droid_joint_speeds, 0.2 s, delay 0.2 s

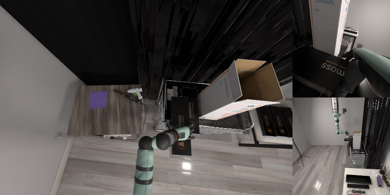R joints -1 -6 111 74 -45 16, 372 -201 71, 44 -9 -89, 3 -99 12, 96, tips 12 -15 121, 27 115 120, 5 107 125, -16 109 121, -44 122 85. Torso joints 498. Base. Camera 256 6 798, 36 4 -93, 11 -99 0

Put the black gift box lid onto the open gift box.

[-0.04, 0.49, -0.79, -0.25, 0.08, 0.41, 0.00, 0.000, 0.000, 0.000, 0.000, 0.000, 0.000, 0.000, 0.000, 0.000, 0.000, 0.000, 0.000, 0.000, 0.000, 0.000, 0.000, 0.000, 0.000, 0.00]
